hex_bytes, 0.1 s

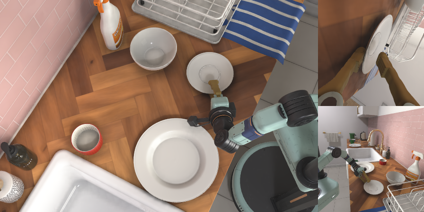R 122 1053 473, -7 46 89, -4 -89 46, 24. Camera 1992, -4 93 37, 100 5 0

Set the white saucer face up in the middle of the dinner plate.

800800800800800800FFF
